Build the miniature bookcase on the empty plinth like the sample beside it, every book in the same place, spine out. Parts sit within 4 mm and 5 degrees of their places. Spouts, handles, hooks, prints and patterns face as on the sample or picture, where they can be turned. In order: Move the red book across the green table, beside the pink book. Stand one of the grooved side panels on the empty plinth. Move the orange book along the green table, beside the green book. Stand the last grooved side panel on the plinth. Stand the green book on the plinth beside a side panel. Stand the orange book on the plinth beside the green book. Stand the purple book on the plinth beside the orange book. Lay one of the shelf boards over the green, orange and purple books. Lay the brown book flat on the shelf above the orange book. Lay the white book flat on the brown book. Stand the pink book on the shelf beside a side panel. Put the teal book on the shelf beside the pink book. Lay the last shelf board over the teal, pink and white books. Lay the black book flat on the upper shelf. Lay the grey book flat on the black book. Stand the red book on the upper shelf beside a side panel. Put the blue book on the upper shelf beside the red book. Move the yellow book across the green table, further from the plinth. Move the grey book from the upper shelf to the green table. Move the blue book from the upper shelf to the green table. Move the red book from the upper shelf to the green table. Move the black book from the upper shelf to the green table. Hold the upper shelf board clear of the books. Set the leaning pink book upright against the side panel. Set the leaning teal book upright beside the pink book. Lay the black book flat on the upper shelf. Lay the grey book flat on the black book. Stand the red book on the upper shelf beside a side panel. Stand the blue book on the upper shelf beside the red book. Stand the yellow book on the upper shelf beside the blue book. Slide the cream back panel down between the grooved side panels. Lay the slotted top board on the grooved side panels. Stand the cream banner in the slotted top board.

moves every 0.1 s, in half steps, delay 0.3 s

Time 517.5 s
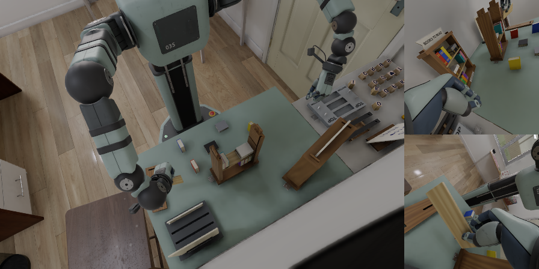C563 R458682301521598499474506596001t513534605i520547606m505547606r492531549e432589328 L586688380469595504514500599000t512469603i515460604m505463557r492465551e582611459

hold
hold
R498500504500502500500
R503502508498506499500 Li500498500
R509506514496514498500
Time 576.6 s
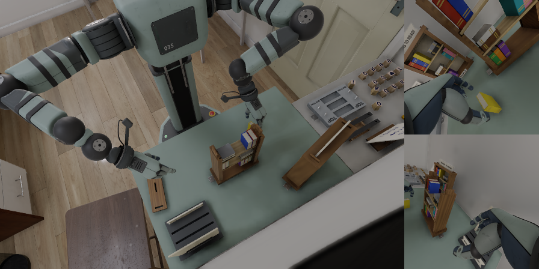C563 R457661307534590528578490438037t513505605i512573606m505537562r492534556e362610344 L535702364501600501440500580037t513495605i513426606m505464562r492466555e565616394

R426564473495488509500
R444550482495490509500 L501500503
R466530492496494507500
R483516498
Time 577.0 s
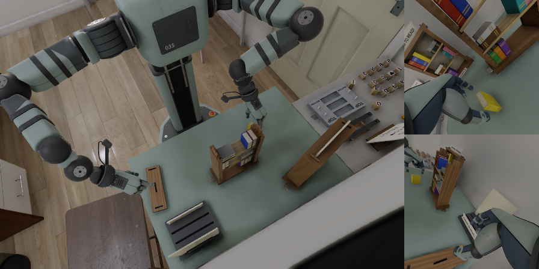C563 R435679299521594528586496449037t513505605i512573606m505537562r492534556e360613346 L535703364501600501439500579037t513495605i513426606m505464562r492466555e565616393

R494504499499498502500
hold
hold
hold
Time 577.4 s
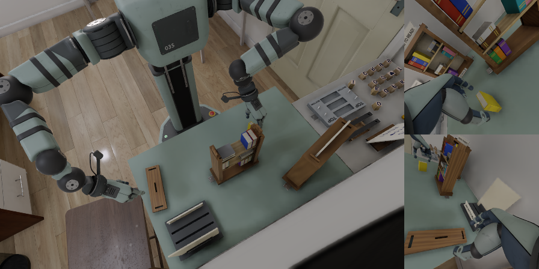C563 R426687295515595526589499454037t513505605i512573606m505537562r492534556e360614345 L535703364501600501439500579037t513495605i513426606m505464562r492466555e565616394

hold
hold
R504496505 L503500504
hold
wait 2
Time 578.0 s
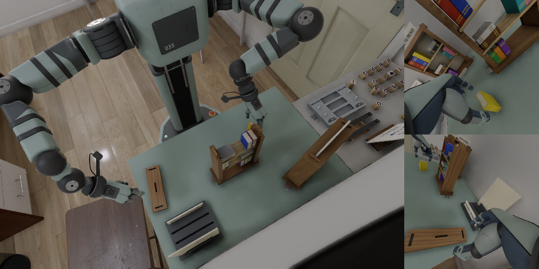C563 R425687295515595527589499454037t513505605i512573606m505537562r492534556e361613345 L535703364501600501439500579037t513495605i513426606m505464562r492466555e565616394

L501506503
L501514503e496498495
L502522501500498500500e488496489
L500526500e486498484
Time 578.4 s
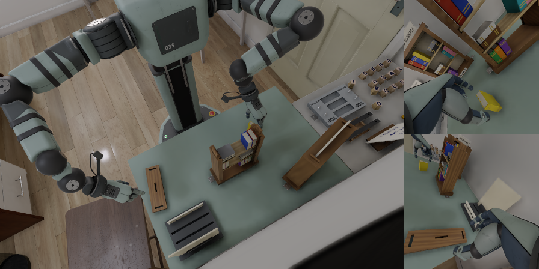C563 R426687295515595527589499454037t513505605i512573606m505537562r492534556e361613345 L535703364501600501439500579037t513495605i513426606m505464562r492466555e565616394

L500524500499498502500e488500487
Re505502496 L500516500e493498492
L501506503500498500500e496498494
Le499500497
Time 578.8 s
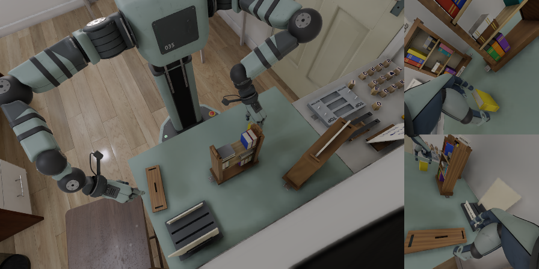C563 R426687295515595527589499454037t513505605i512573606m505537562r492534556e361613345 L535708364501600501438500579037t513495605i513426606m505464562r492466555e563616392

hold
R501498503
Li500499500
Lt500497500i500502500
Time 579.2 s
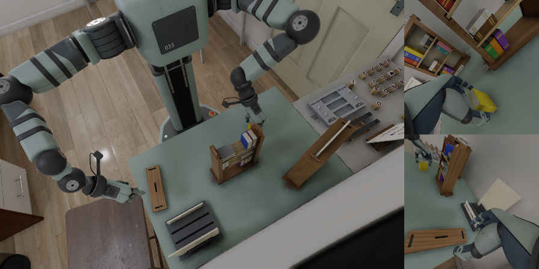C563 R426687295515595526589499454037t513505605i512573606m505537562r492534556e361613345 L536710364501600501438500578037t513495605i513426606m505464562r492466555e562616390

hold
Lt500497500
Lt500497500i500502500
Lt500497500i500502500
Lt500497500i500502500
Lt500497500i500502500
Lt499496500i499503500
hold
Lt500496500i500503500
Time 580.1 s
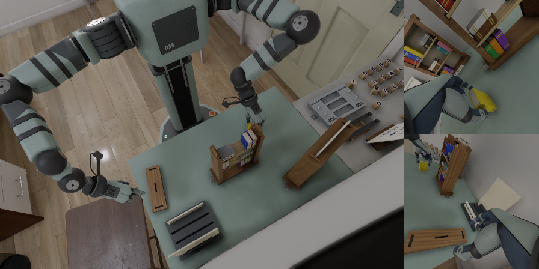C563 R426687295515595527589499454037t513505605i512573606m505537562r492534556e361613345 L536710364501600501437500578030t513489605i513430606m505464562r492466555e562616390

Lt500496500i500504500
Lt500496500i500505500
Lt500501500i500503500
Lt500496499i500505499
Lt501490498i501509498m500500498r500500498
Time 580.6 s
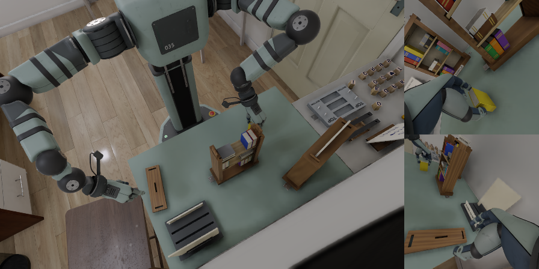C563 R426687295515595527589499454037t513505605i512573606m505537562r492534556e361613345 L536710364501600501437500578024t513485605i512433606m505464562r492466555e562616390

Lt501485497i501512497m500500497
Lr500500497
L499498502i502513498m500500497
L499488502m500500497r500500498e490480493
L495472502r500500498e479458485
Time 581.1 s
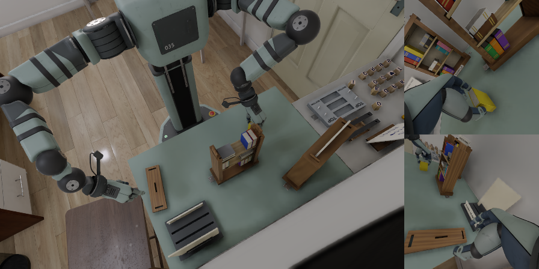C563 R426687295515595527589499454037t513505605i512573606m505537562r492534556e361613345 L536710364501600501437500578022t513484604i512435605m505464561r492466554e562616390

L479452496505504503500e468430479
L461438489512506504500m500500497r500500498e456416477
L438424484515506501500e423400470
L423418483515504497500r500500498e395392469
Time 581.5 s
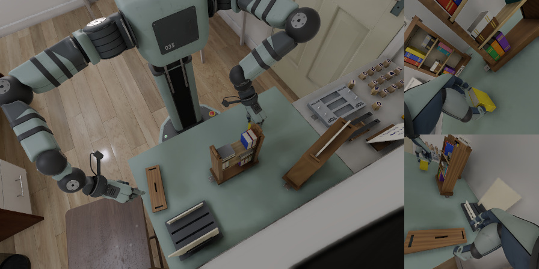C563 R426687295515595527589499454037t513505605i512573606m505537562r492534556e361613345 L535707364501600501437500578022t513484604i513435605m505463557r492466551e559612388

L414416488510496489500m500499498r500499498e356394474
L414420492505488482500e345416486
L426426487499488479500e363434504
L447432473497494485500e404446521
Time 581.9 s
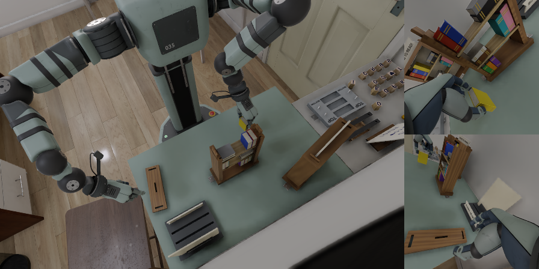C563 R426687295515595527589499454037t513505605i512573606m505537562r492534556e361613345 L523692360500599510441492580022t513484604i513435605m505463554r492466549e543590382

L477438448493504496500r499499499
L506444427492516507500
R505498503 L529452414491522513500
L539460410490526515500
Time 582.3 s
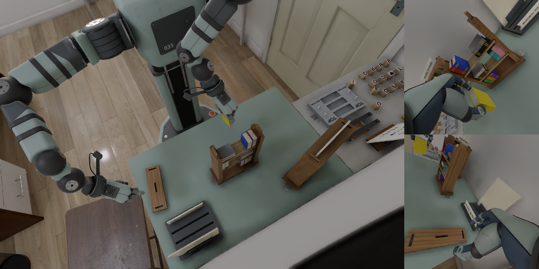C563 R425687295515595527589499454037t513505605i512573606m505537562r492534556e361613345 L507675355513599511435500576022t513484604i513435605m505462553r492465548e514574383

L539474423491524513500
L533490445495518511500
L524506467497510505500
L517514489
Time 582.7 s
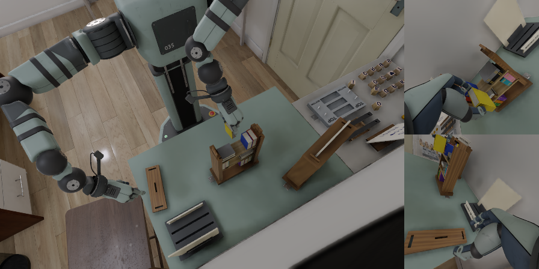C563 R426687295515595527589499454037t513505605i512573606m505537562r492534556e361613345 L510665339507600504444500583022t513484604i513435605m505462553r491464547e527569389

L507510499
L503504504499500502500
hold
hold
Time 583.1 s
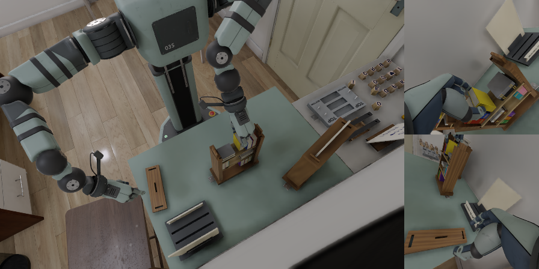C563 R426687296515595527589499454037t513505605i512573606m505537562r492534556e361613345 L516665328501600501454500589022t513484604i513435605m505462553r491464547e535572389

L501498503
hold
hold
L504500502t502486498
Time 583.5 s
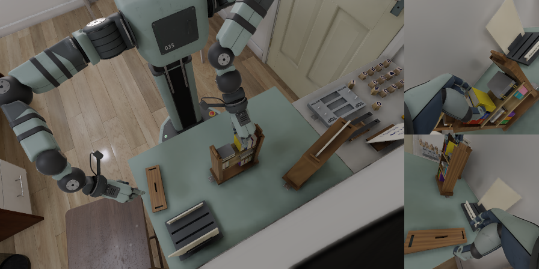C563 R426687296515595527589499454037t513505605i512573606m505537562r492534556e361613345 L516666328501600500454500589022t513484604i513435605m505462553r491464547e535572389

L507502504500498500500
L512504504499496502500
L512506504501494503500
L509506505
L504506505
L503504504
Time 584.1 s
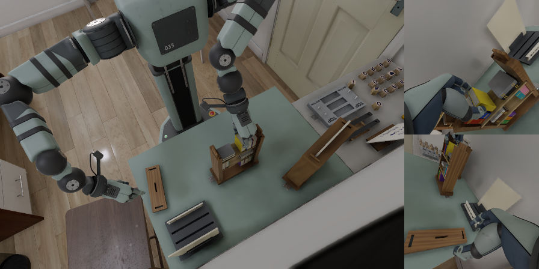C563 R426687296515595527589499454037t513505605i512573606m505537562r492534556e361613345 L518666328500600500453500588022t513484605i513435605m505462553r491464547e536573389

hold
hold
hold
hold
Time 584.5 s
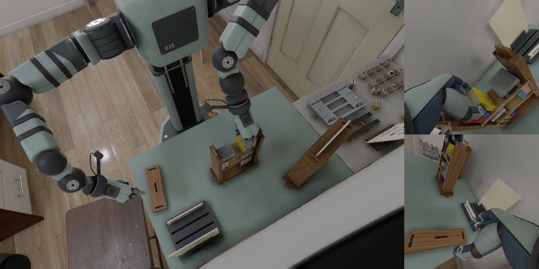C563 R426687296515595527589499454037t513505605i512573606m505537562r492534556e361613345 L519668328499600501451499587022t513484605i513435605m505462553r491464547e537573389

Ri501501500m500500501
Rt500496500i502505500m499501510
Rt500491500i504510500m499512529
Rt500487499i505511499m499531539
Rt500488498i505511498m501549532
Ri504507499m501539516
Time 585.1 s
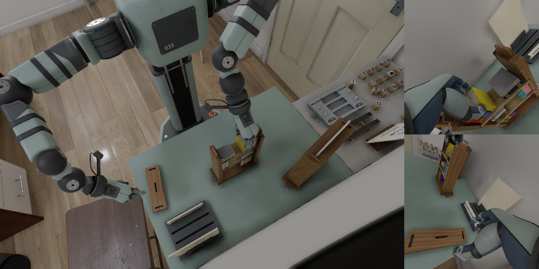C563 R426687296515595527589499454040t513503605i514576606m505536568r492534556e361613345 L519668328499600501451499587022t513484605i513435605m505462553r491464547e537573389

Rt500496499m501524502
Rm500511499
hold
hold
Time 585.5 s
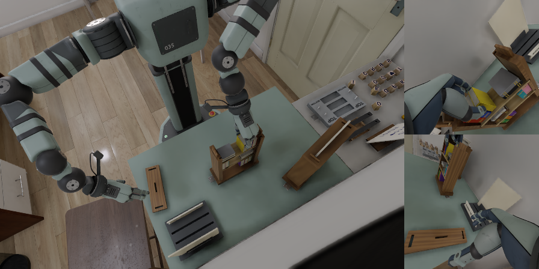C563 R426687296515595527589499454081t513490603i519589604m505582606r492534556e361613345 L519668328499600501451499587022t513484605i513435605m505462553r491464547e537573389

Rm500501500
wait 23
Rt500507501i500496501m500498500 Lt500489498i500511499
Rt500510501i500493501m500495500 Lt500496500i500504500
Rt500512501i500490501m500491500 Lt500501500i501500500
Rt500512500i500490500m500489500 Li501500500
Rt500511500i500489500m500489500 Lt500501500i500499500
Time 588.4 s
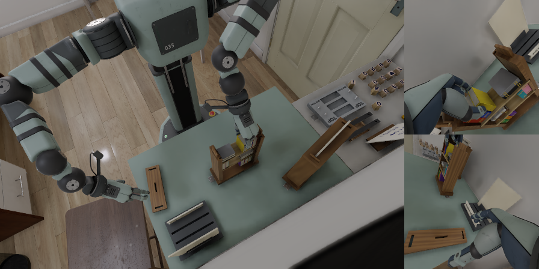C563 R426687296515595527589499454081t513492604i520587605m505588605r492534556e361613345 L519668328499600501451499587022t513484605i513435605m505462553r491464547e537573389

Rt500512500i500489500m500489500 Li500499500
Rt500512500i500489500m500489500 Lt500502500i500497500
Rt500512500i500489500m500489500 Lt500508500i500494500m500501502r500501502
Rt500511500i500489500m500488500 Lt500510500i500492500m500500505r500502505
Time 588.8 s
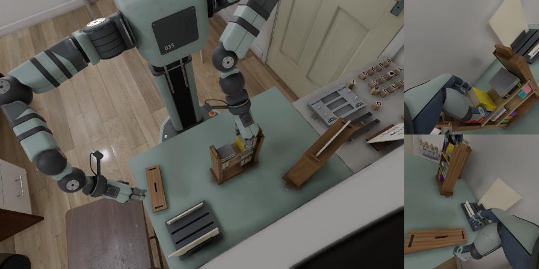C563 R426687296515595527589499454056t513506604i520574605m505576605r492534556e361613345 L519668328499600501451499587025t513486605i513433606m505462553r491464547e537573389

Ri500495500m500488500 Lt499508500i499495500m500501506r501502506
Rt500502500i500495500m500495500 Li499499500m500501506r501501505
Rt500502500i500496500m501496500 Lm500500505r500500504
Rm500499500
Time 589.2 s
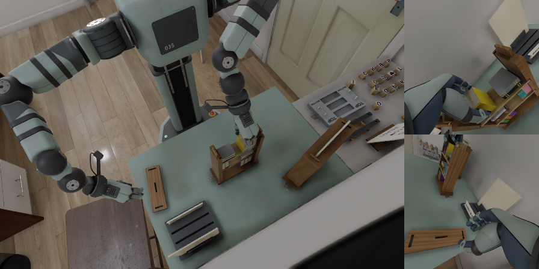C563 R426687296515595527589499454032t513518604i520562606m505564605r492534556e361613345 L519668328499600501451499587033t513492605i513428606m505463555r491465549e537573389

Rt500499500i500498500m500499500 Lr500500502
Rt500499500i500499500 Lt500499500
Rt500505499i500497499m500497499r500500499
Rt500501500i500499500m500499500r499500500
Rt500502500i500499500r499500500
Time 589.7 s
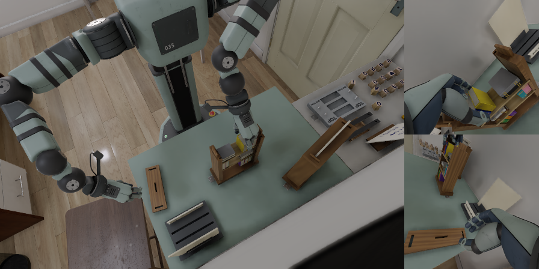C563 R426687296515595527589499454022t513521604i520556606m505557605r492534556e361613345 L519668328499600501451499587038t512496605i512427606m505463562r492466555e537573389

Rt500499500i500501500r500500501
R505494498500502500500t500499500i500501500 L499488502
R514488491501506498500 L499476502
R528478481501510498500 L510468507497502501500
R541470469504514497500 L527466514496506503500
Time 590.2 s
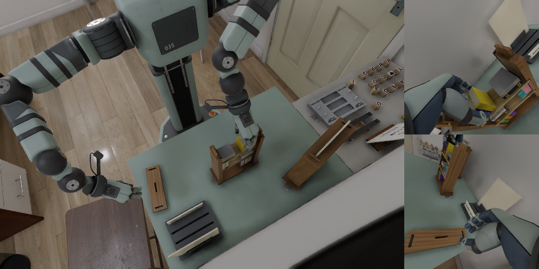C563 R426687295515595527589499454019t513523604i520555605m505556605r491534556e361613345 L519668328499600501451499587037t512495605i512427606m505463562r492466555e537573389

R556460457504518497500 L554466526495514504500
R567454449505522496500 L580466537495520504500e596496581
R573450445505524496500 L601466545495524506500
R575450442503526495500 L608472553494526508500
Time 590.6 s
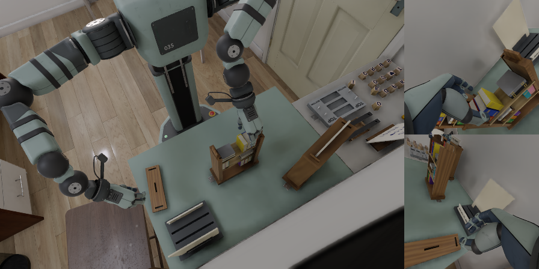C563 R433682289519594527584498446020t513523604i520555605m505556605r492534556e364612342 L522661329498600499455500589037t512495605i512427606m505463562r492466555e540570394

R575450442503526495500 L607492564493526510500
R572452443505526494500 L601514570495526511500
R574452439505528494500e570496464 L597534574498526513500
R574456439503526495500e575498467 L591548573499526511500
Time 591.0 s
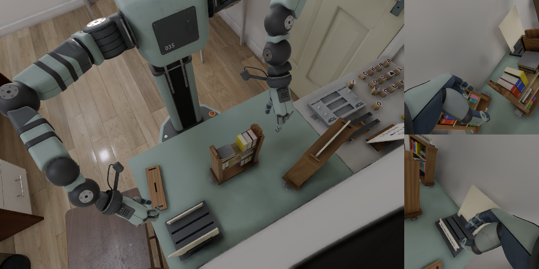C563 R449671276527592526573498432020t513523604i520555605m505556605r492534556e374608334 L544655340493600496471502596037t512495605i512427606m505463562r492466555e563571417

R570464442503524495500e580494471 L583560574499524511500
R566470446503524495500 L578566576501522512500
R550486458503520495500 L574568576502522510500
R535500471502514496500 L569570576502522510500
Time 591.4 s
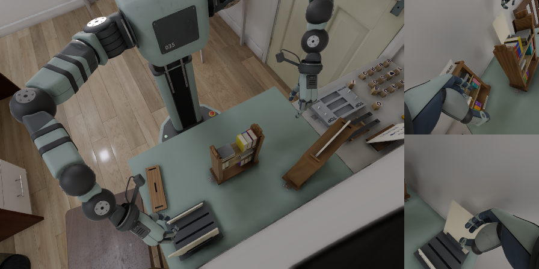C563 R464663264535590524560498420020t513523604i520555605m505556605r492534556e389605327 L562662353484599496488502599037t512495605i512427606m505463562r492466555e578587443

R517512484501508498500 L557564568503518508500
R505518494 L547558558503514508500
R498512499 L532540539502510505500
L519524525501508503500
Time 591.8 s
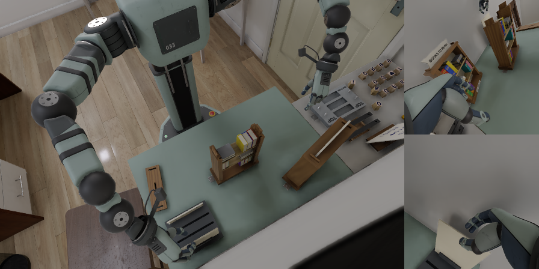C563 R477659255542588521548498412020t513523604i520555605m505556605r492534556e403605323 L578677370474597500505502600037t512495605i512427606m505463562r492466555e581601457

L507510513
hold
hold
hold
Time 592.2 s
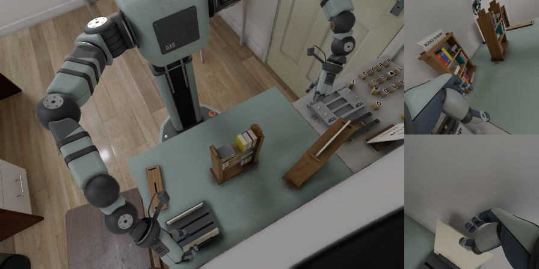C563 R478662253542588521547498412020t513523604i520555605m505556605r492534556e405607322 L586688379470595503514501599037t512495605i512427606m505463562r492466555e582605457

hold
R497500501
R495500502 L497496501
R495500502
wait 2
R497506501 L497498501
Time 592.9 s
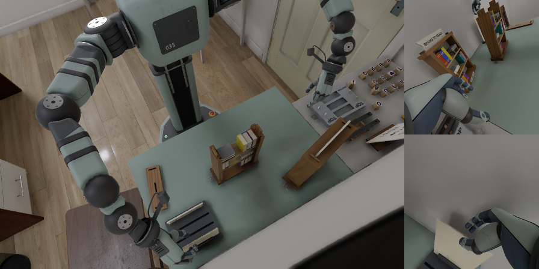C563 R477662253542588521547498412020t513523604i520555605m505556605r492534556e405607322 L586687379470595503514501599037t512495605i512427606m505463562r492466555e582605457

R497516501502500501500
R498526499
R500530500502500501500
R500526500502500501500
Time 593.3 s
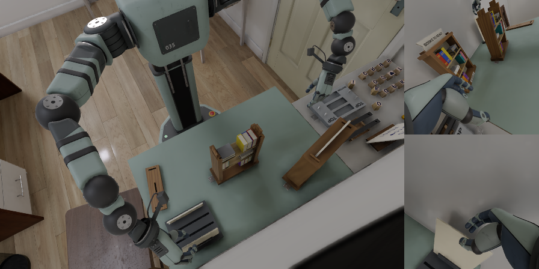C563 R477662253542588521547498412020t513523604i520555605m505556605r492534556e405607322 L586687379470595503514501599037t512495605i512427606m505463562r492466555e582605457

R498518499502500501500
R497508501
hold
hold
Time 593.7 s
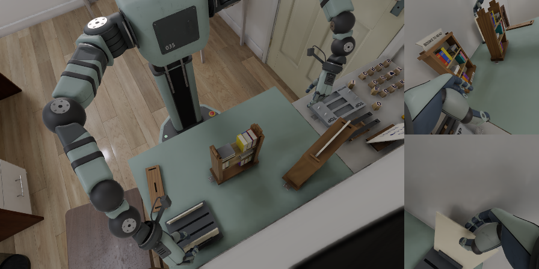C563 R477669253541588522547500412020t513523604i520555605m505556605r492534556e407610322 L586687379470595503514501599037t512495605i512427606m505463562r492466555e582605457

hold
Rt500501500i500498500m500499500
Rt500504500i500495500m500495500
hold
Ri500495500m500495500
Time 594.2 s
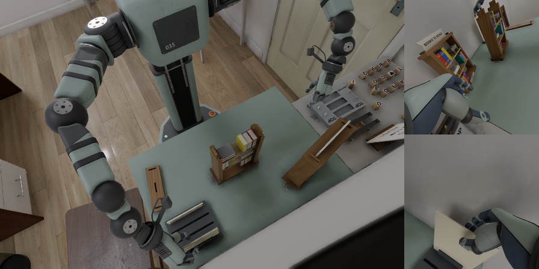C563 R477669252541588522547501412020t513523604i520555605m505556605r492533555e408610321 L586687379470595503514501599037t512495605i512427606m505463562r492466555e582605457

Rt500503500i500495500m500495500
Rt500503500i500495500m500495500
Rt500503500i500495500m500495500
Rt500503500i500494500m500495500
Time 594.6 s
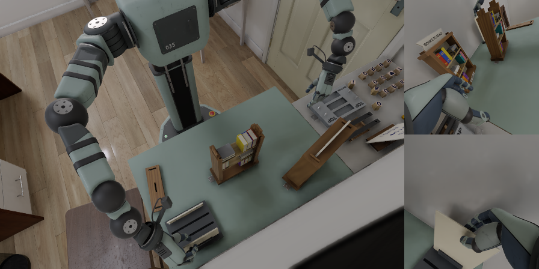C563 R477669252541588522547501412012t513526604i520551605m505551605r492533555e408610321 L586687379470595503514501599037t512495605i512427606m505463562r492466555e582605457

Rt500503501m500495500
Rt500503500
Rt500503499i499497499m500499499
Rt501510496i498494498m500497497r500501498
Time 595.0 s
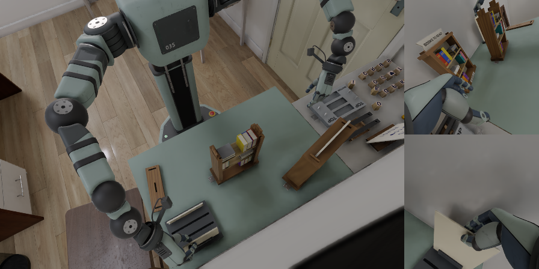C563 R477669252541588522547501411003t513530604i520545606m505545606r492533555e408610321 L586687379470595503514501599037t512495605i512427606m505463562r492466555e582605457

Rt501516494i498492497m499494496r500500498
Rt502517493i498491496m499493496r500500498
Ri497490496m499492497r500500498
Ri497491496m500493497r500500498
R496498503r500500498
R497486501r500500498
R497470501t501514495i497492497m500494497r500500498
R499444502t501512496i498494498m500496498r500500498
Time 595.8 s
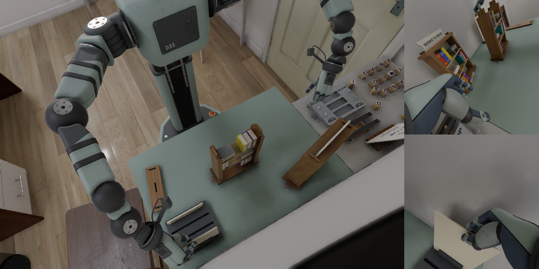C563 R477670252541588522547501412000t513531604i520542606m504543605r492534552e408611321 L586687379470595503514501599037t512495605i512427606m505463562r492466555e582605457

R498426504r500500498
R501430507t501514495i498492497m500495497r500501498
R504444513t501516494m499494497
R514444530t502518493m499493496r500501499
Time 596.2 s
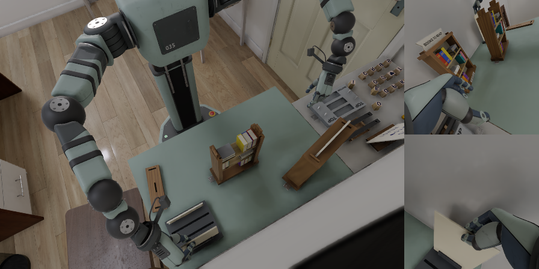C563 R477664252541588523547501412000t513531604i520542606m505543605r492534550e407607322 L586687379470595503514501599037t512495605i512427606m505463562r492466555e582605457

R525434547r500501499
R536422566498500499500e483464511
R543418578r500501499 Le501504498
R549418584498500499500
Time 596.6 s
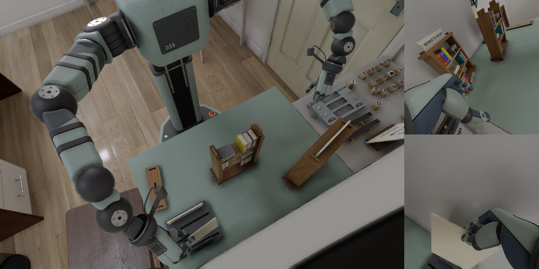C563 R479650255541588523547501412000t512531604i521541605m505543605r492535548e406599323 L586687379470595503514501599037t512495605i512427606m505463562r492466555e582605457

R551424585
R554426588
R554430588
R555430589
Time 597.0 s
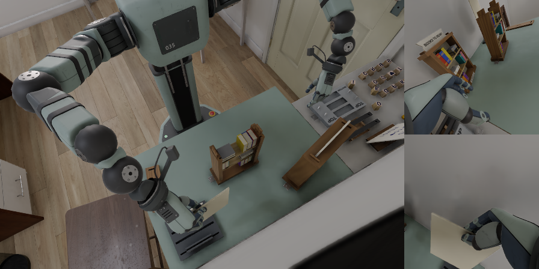C563 R487635269542588521546500411000t512531604i521541605m505543605r492536547e402591327 L586687379470595503514501599037t512495605i512427606m505463562r492466555e582605457

R557432590
R557434590
R552440587e548462520
R543454578
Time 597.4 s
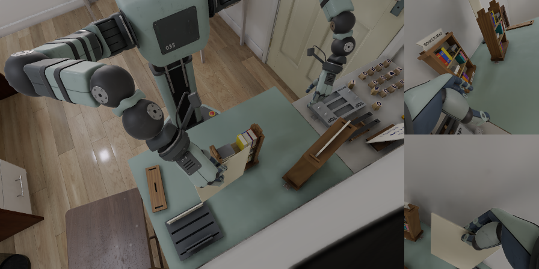C563 R501617291542588521546499411000t512531604i521541605m505543605r492536547e407580330 L586687379470595503514501599037t512495605i512427606m505463562r492466555e582605457

R529474562
R513492540
R500506522
R495508509t503515494m500494497
